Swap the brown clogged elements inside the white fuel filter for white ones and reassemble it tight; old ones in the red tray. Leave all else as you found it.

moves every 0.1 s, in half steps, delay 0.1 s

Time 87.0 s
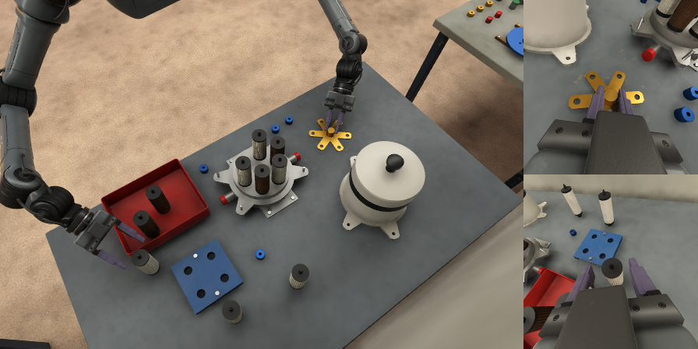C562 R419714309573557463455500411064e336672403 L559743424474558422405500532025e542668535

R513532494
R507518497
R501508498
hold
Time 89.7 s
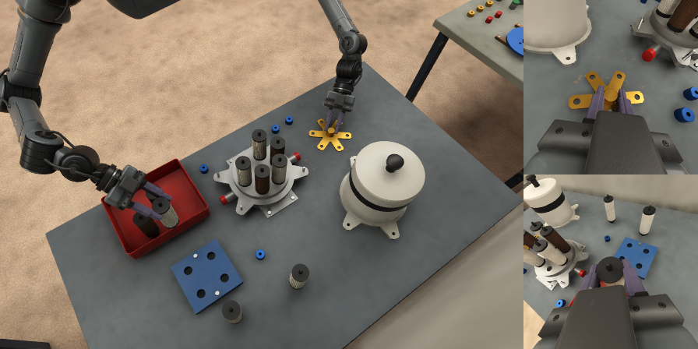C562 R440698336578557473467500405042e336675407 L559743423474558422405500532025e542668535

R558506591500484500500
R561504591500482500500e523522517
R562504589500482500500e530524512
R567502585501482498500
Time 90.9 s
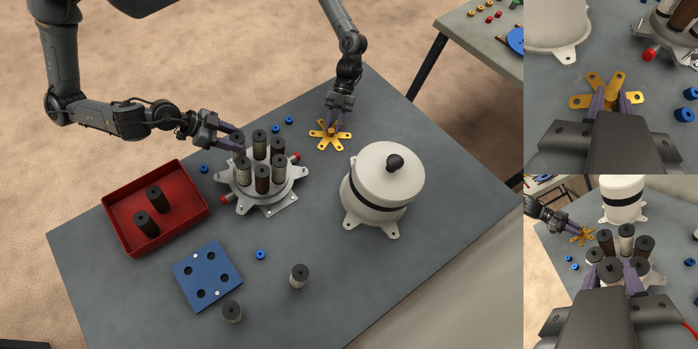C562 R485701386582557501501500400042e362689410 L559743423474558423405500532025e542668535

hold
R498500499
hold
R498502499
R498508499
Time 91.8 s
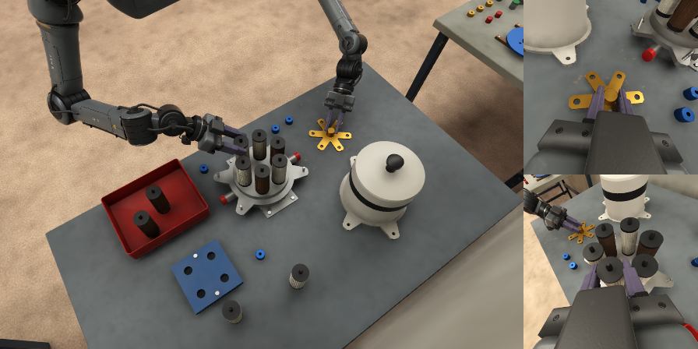C562 R486707387582556502502500400042e362690412 L559743423474558423405500532025e542668535

R498524499
R498514499
hold
hold
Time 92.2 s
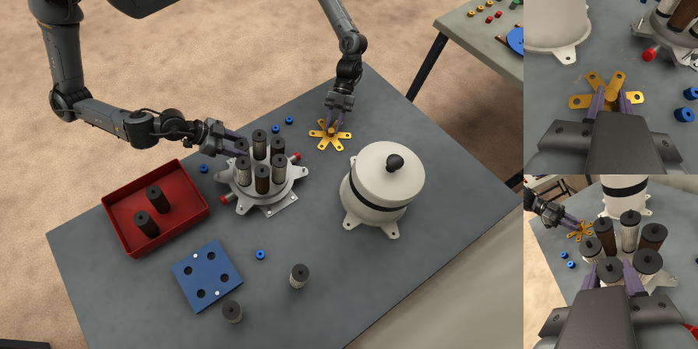C562 R487711387583556502502500400042e362691415 L559743424474558422405500532025e542668535

R498502499499500502510
R498502499499500502508
hold
hold
hold
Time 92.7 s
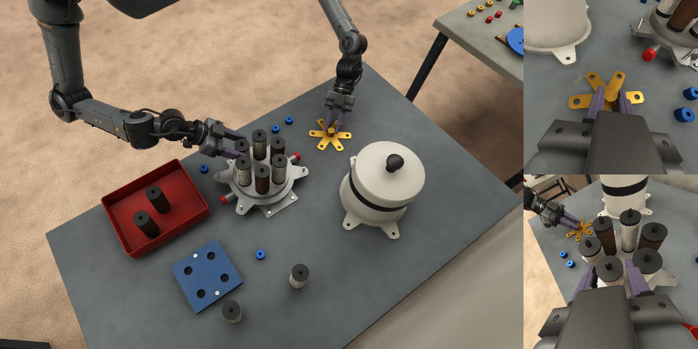C562 R486711387582557502502500400052e362691415 L559743424474557422405500532025e542668535

hold
R499486502
R499464502
R506448494
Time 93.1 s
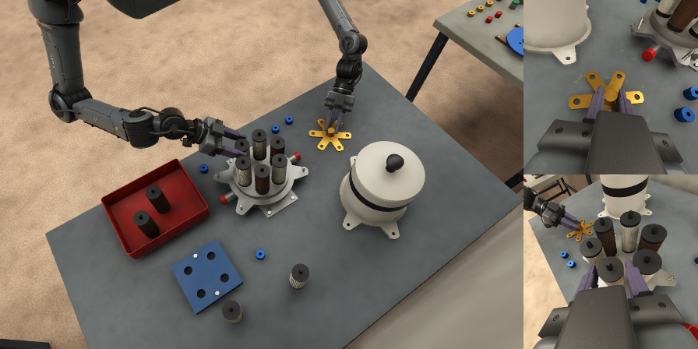C562 R486709387582557502502500400050e362691415 L559743424474557422405500532025e542668535

R516444489500504500500
R535450482500512500500
R558458475502522501500
R567470476501530503500
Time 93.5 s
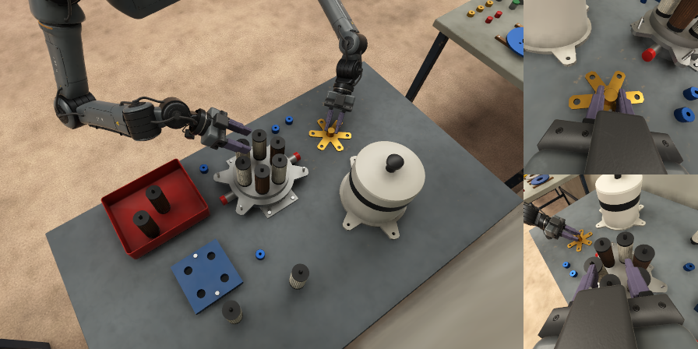C562 R492698384582557496495500400050e368690409 L559743424474558422405500532025e542668535

R555482487500534507500
R538496503502534508500
R526502512502534508500
R517508518503536511500
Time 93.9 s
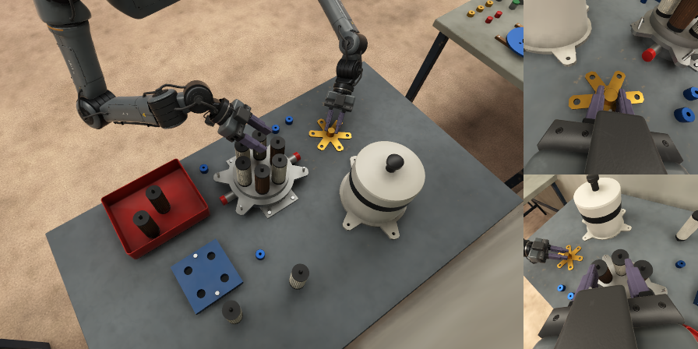C562 R503695382576561477471500404050e382693411 L559743423474558422405500532025e542668535

R511510521504534512500
R508512521507534511500
R507514519509534513500
R509514515509532513500
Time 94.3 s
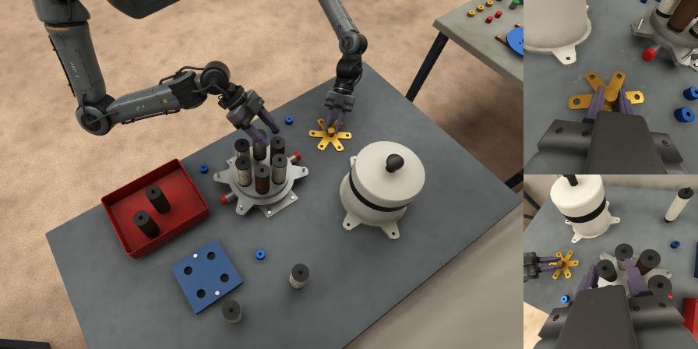C562 R506697387562569462447500415050e385690403 L559743424474558423405500532025e542668535

R516514512510532514500
R521518504510528511500
R525526497510522511500
R519536493507516507500
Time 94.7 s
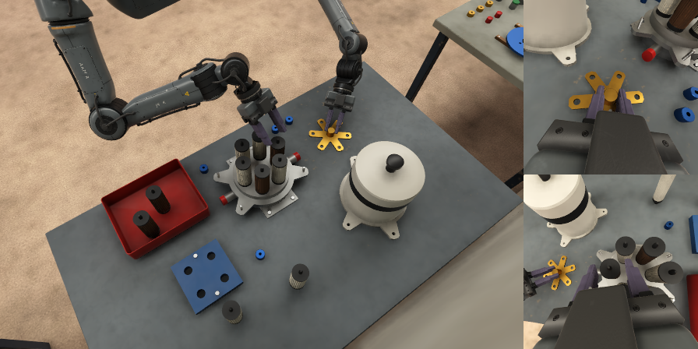C562 R510701388546576455430500429050e398684395 L559743424474558423405500532025e542668535

R509544496
R499546497
R497536501
R499520502
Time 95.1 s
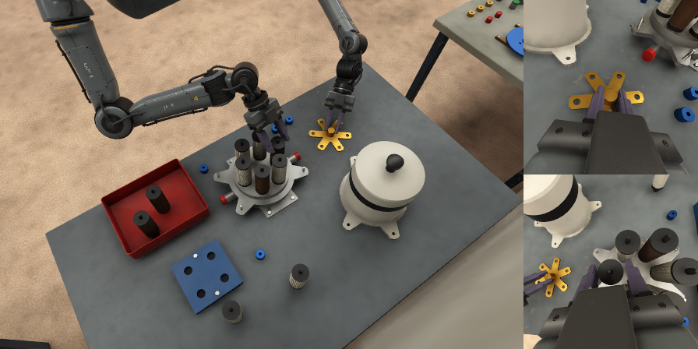C562 R512710387542579454426500433050e402684396 L559743424474558423405500532025e542668535

hold
R500502500
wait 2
R500500500500500500460
R500500500500500500460
R498500499500500500460
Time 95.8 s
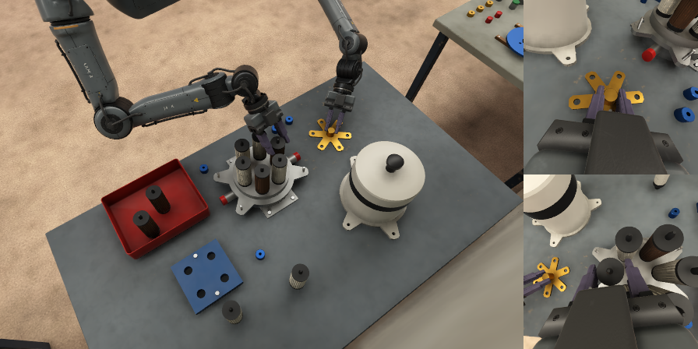C562 R512711387542578454426501433050e401684395 L559743424474558423405500532025e542668535

hold
R499500502499500502460
R499500502499500502490
R500488500500500500490
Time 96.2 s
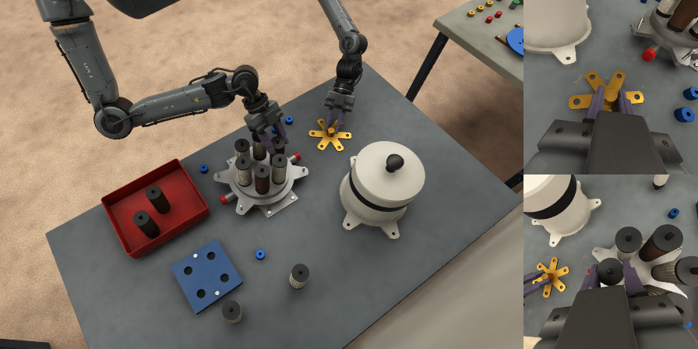C562 R512711387542578454426500433042e401684395 L559743424474558423405500532025e542668535

R498464499503500499490
R500440500
R499424502500500500500
R500410500
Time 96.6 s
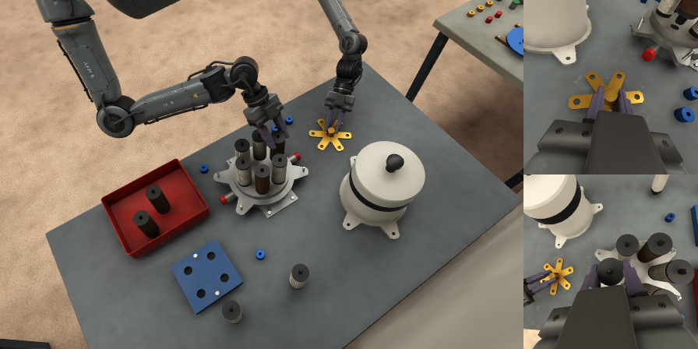C562 R512702387542579455426501433042e402685397 L559743424474558423405500532025e542668535

R501400498
R499400494
R495404485500502500500
R486422463500508500500
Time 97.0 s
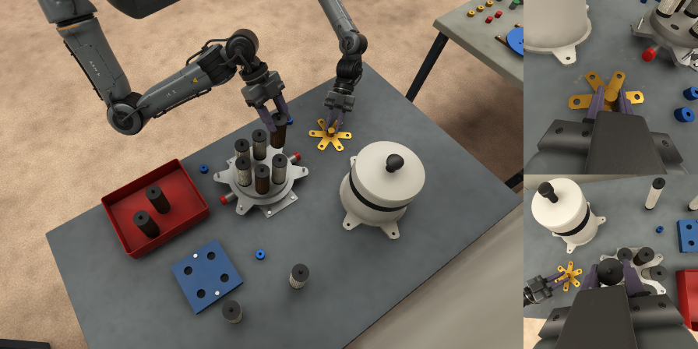C562 R511681387542579455426501432042e410683398 L559743424474558423405500532025e542668535

R469448433499514502500
R449468416497518501500
R437480416498520499500
R428486424500520500500
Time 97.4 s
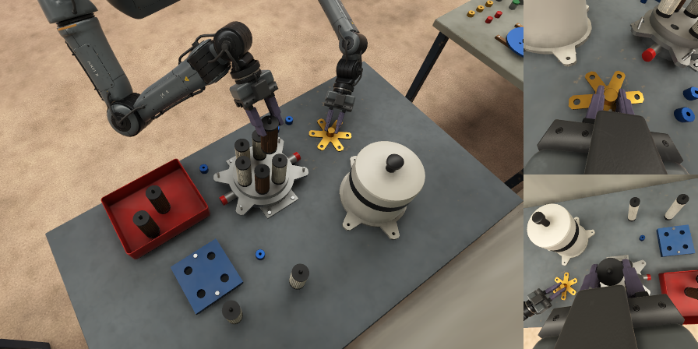C562 R503670372537579450419500441042e412681396 L559743424474558422405500532025e542668535

R421488431500520500500
R415492437500520500500
R411498442500520500500
R407502449499520502500
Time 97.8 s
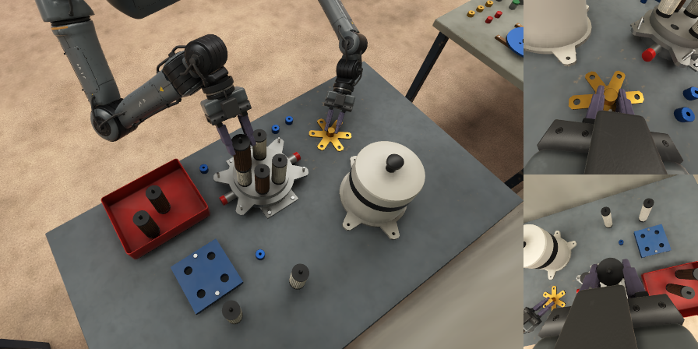C562 R485668357529579446411501454042e401682392 L559743424474558422405500532025e542668535

R403504455499520502500
R400508460500520500500
R399514465500518500500
R399520472499518502500
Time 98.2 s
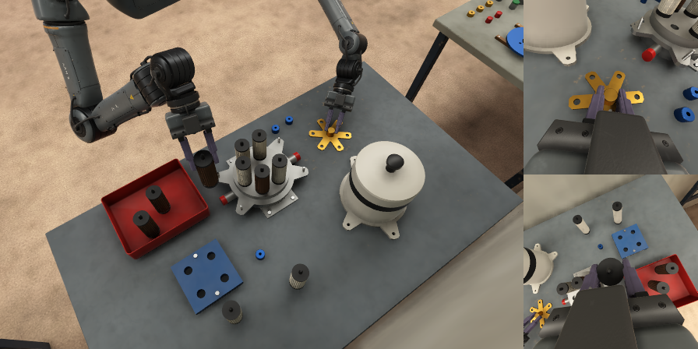C562 R464669348521579442406501467042e386684392 L559743424474557422405500532025e542668535

R399524477499518502500
R399526481500516500500
R400530486500516500500
R401536492500516500500
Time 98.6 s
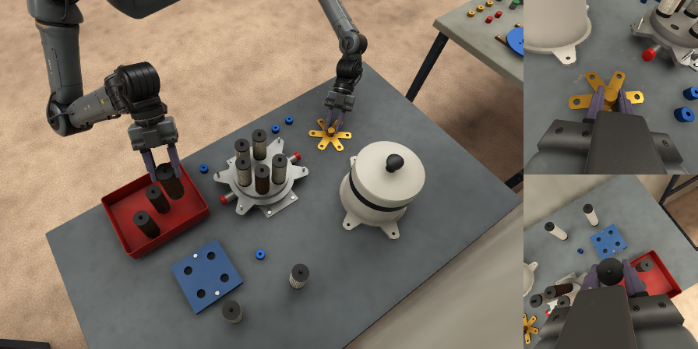C562 R442675343514579440402501479042e368685398 L559743424474557422405500532025e542668535

R403542496500516500500
R405546501502514501500
R407550505501512503500
R411556510499512502500
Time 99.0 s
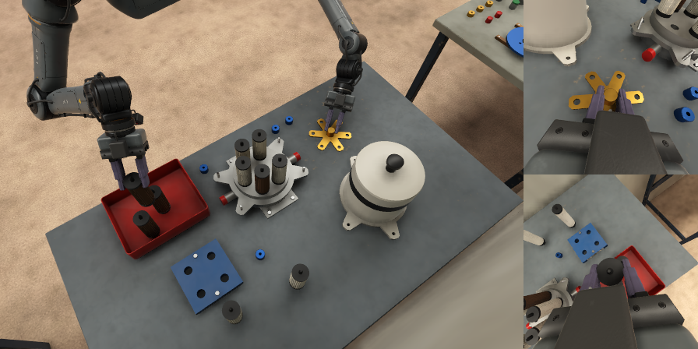C562 R420684342507579439401501490042e351685412 L559743424474557422405500532025e542668535

R416562513500512500500
R432570514500510500500
R456580513
R477582507499502502500
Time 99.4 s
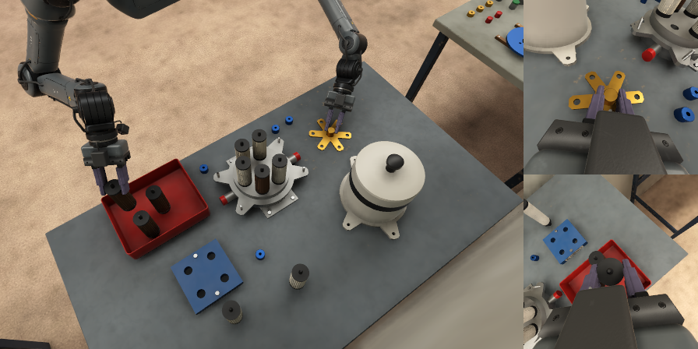C562 R404699345502579439400501497042e339683432 L559743424474557422405500532025e542668535

R491580504500502500500
R497570501
R502560501
R502546501
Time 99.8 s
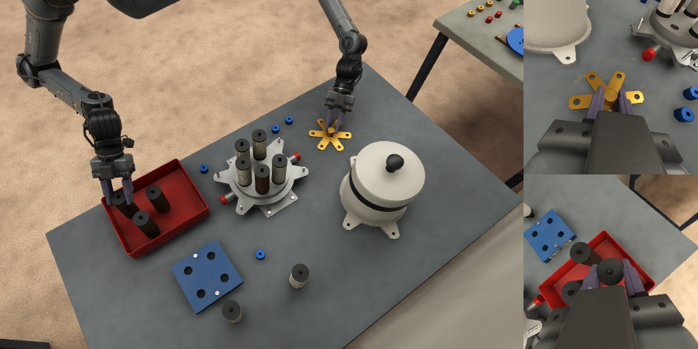C562 R402715346501579438400500498042e336682439 L559743424474558423405500532025e542668535

R500530500
R500516500
hold
R500504500
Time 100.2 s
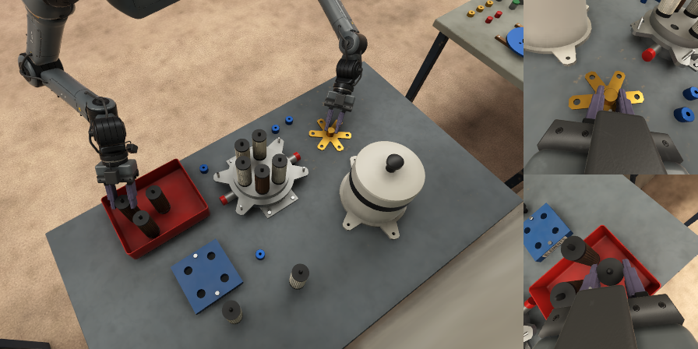C562 R402721346501579438400500498042e337682441 L559743424474558423405500532025e542668535

hold
hold
R500504500500500500522
hold
hold
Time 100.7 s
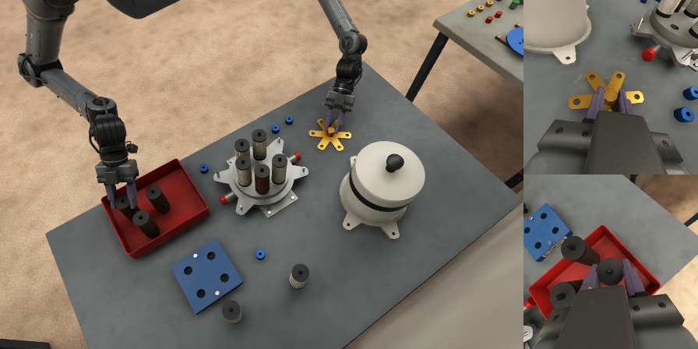C562 R402721346501579438400500498042e337682441 L559743424474558423405500532025e542668535

R500504500
hold
hold
R499486502
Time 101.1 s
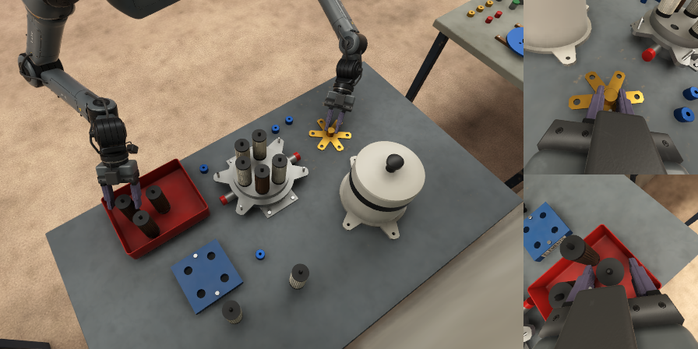C562 R402722346501579438400500498064e337682441 L559743424474558423405500532025e542668535

R500464504
R504448500
R516444489497498501500
R537456467496496500500
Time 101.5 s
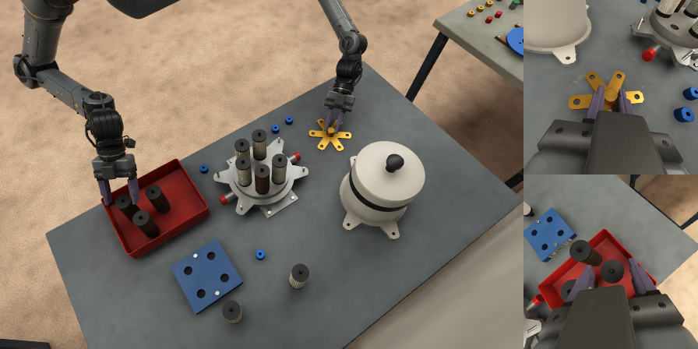C562 R403713346501579438400500498064e335681438 L559743424474558423405500532025e542668535

R558478442493494500500
R572494427491494499500
R572496423491494499500
R574496424491494499500
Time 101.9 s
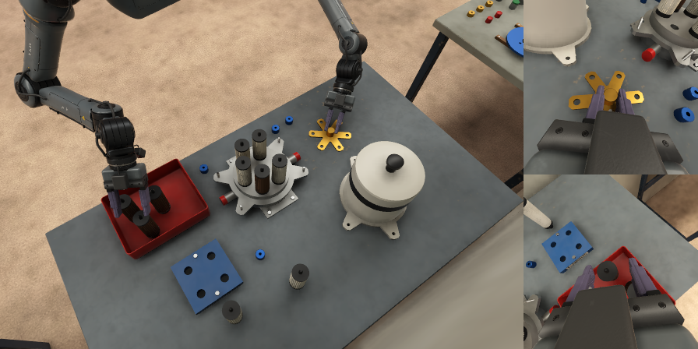C562 R416709333504575434400500494064e341683422 L559743424474558423405500532025e542668535

R576496425491492499500
R576494425491492499500
R578494429492492497500
R578492429492490497500
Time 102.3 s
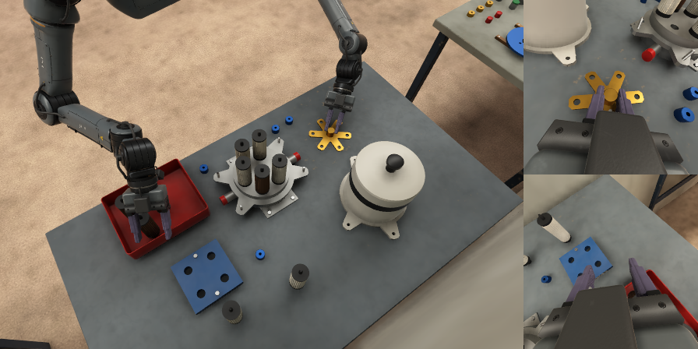C562 R433708316508570429401500489064e356686408 L559743424474558423405500532025e542668535

R578492429492490497500
R578490429492490497500
R580490430492490497500
R582490434494490498500e572480453
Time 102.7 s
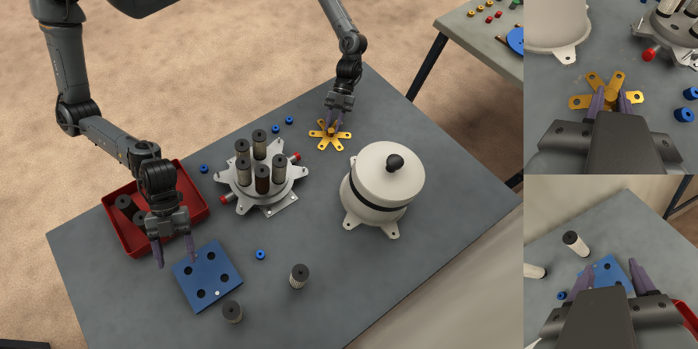C562 R450706300514566426402500482064e373687399 L559743424474558423405500532025e542668535

R583492436494490498500e571474455
R582494438494490498500
R586502443494488498500
R574510454497490498500
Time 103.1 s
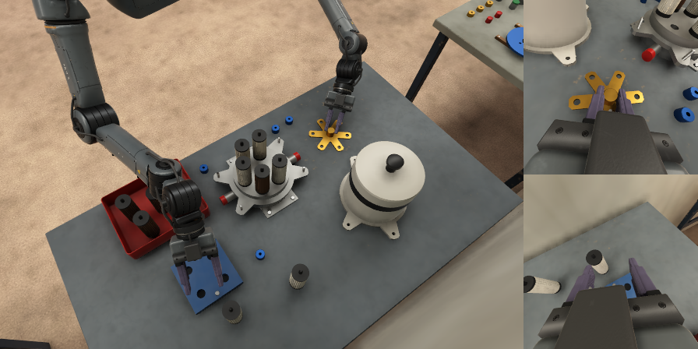C562 R468704285519563425403500475064e389681389 L559743424474558423405500532025e542668535

R554522470498492499500
R533524485498494499500
R512516496
hold
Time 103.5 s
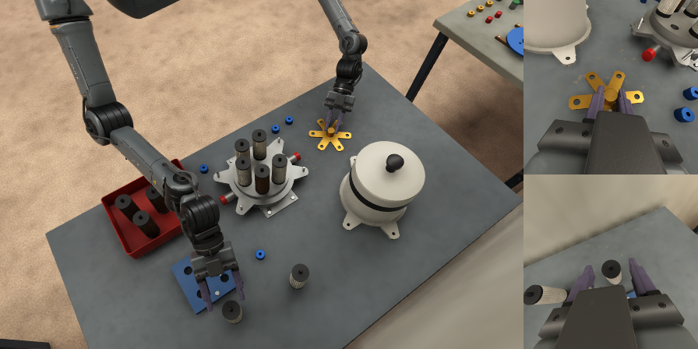C562 R478708279524561425405500470064e401676385 L559743424474558423405500532025e542668535

hold
hold
R504524490
R509546482
R510552480
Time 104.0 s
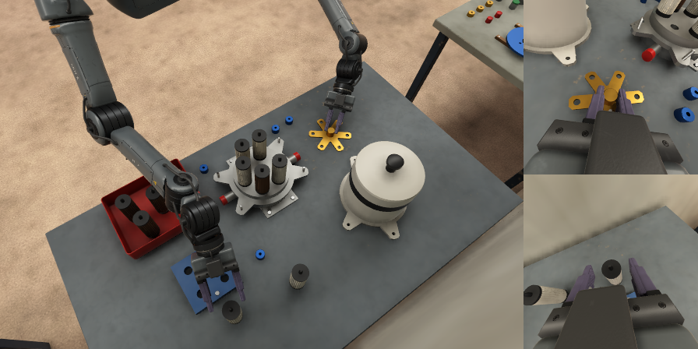C562 R478710278524561425405500470064e402676385 L559743424474558423405500532025e542668535

R507550481
R504540486
R503524492
R500512496
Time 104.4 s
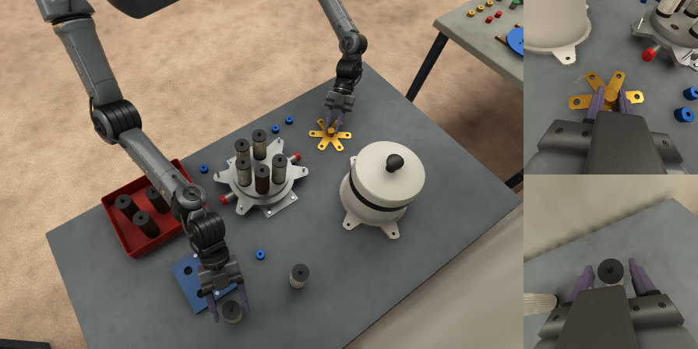C562 R480720274524561425405500470064e408673383 L559743424474558423405500532025e542668535

R500504500
hold
hold
R500500500502500501460
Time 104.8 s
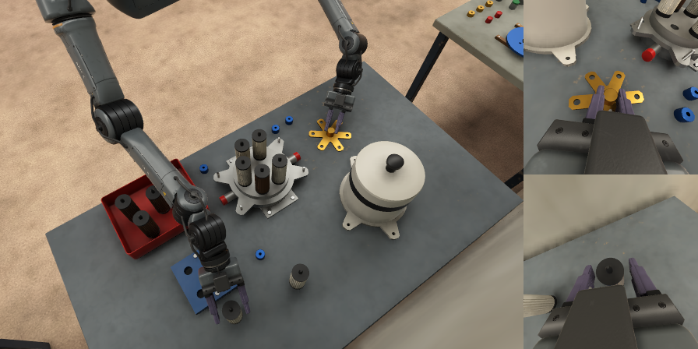C562 R480722274524561425405500470064e409672383 L559743424474558423405500532025e542668535

R500500500502500501460
R500500500500500500460
hold
R500500500500500500460
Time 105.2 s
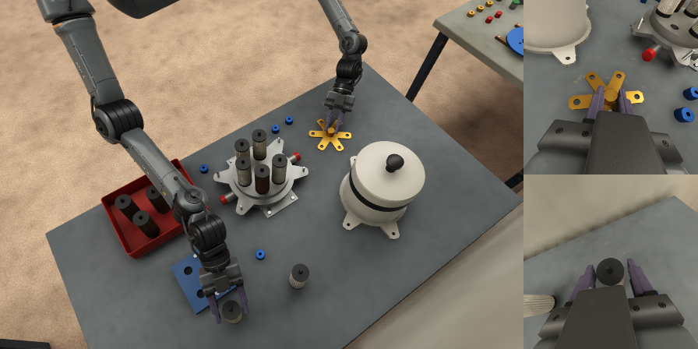C562 R480722274524562425405500470051e410672383 L559743424474558423405500532025e542668535

R500500500500500500460
R500496500500500500490
R500476500500500500490
R498450499500500500490
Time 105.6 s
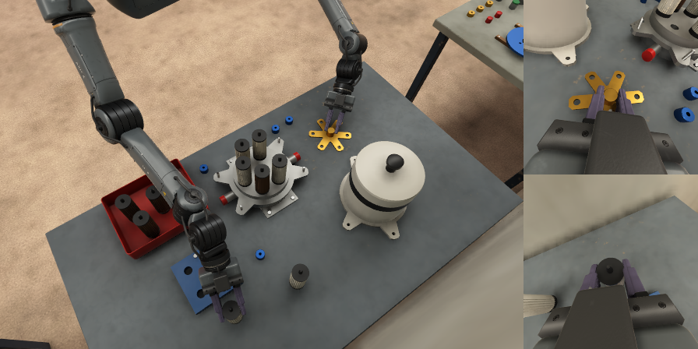C562 R481721274524562425405500470042e409672383 L559743424474558423405500532025e542668535

R498428499
R498416503
R499416528
R503422556500496500500
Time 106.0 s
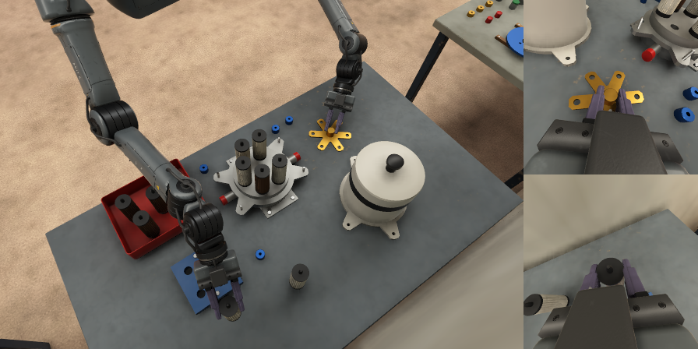C562 R480705275524562425405500470042e406673382 L559743424474558423405500532025e542668535

R504430576500494500500
R507436582500494500500
R516440588500492500500
R519442590500490500500
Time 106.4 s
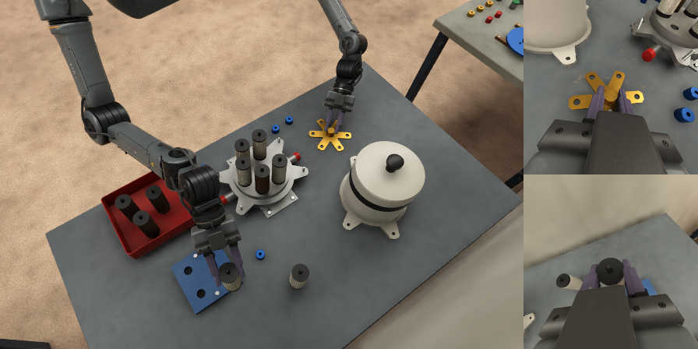C562 R482690292527562426406500466042e399678386 L559743423474557423405500532025e542668535

R521446591500490500500
R523450590500490500500
R528454591500490500500
R531454593500490500500
